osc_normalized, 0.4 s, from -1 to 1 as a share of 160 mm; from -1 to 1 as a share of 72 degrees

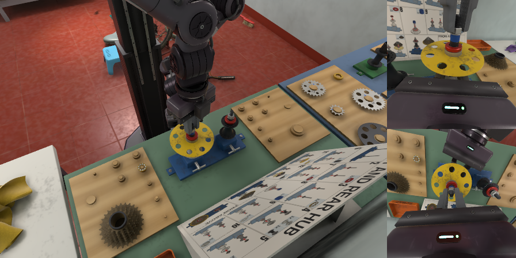R 426 -40 185, 0 0 -100, -24 97 0, 16. L 423 -39 99, 94 -25 -21, -26 -97 0, 24. Base. Camera 746 -216 653, -53 30 -80, 49 87 0

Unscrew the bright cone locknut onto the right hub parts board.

[-0.002, 0.002, 0.001, 0.002, 0.000, 0.641, 1.00, 0.000, 0.000, 0.000, 0.000, 0.000, 0.000, 1.00, 0.000, 0.000, 0.000]
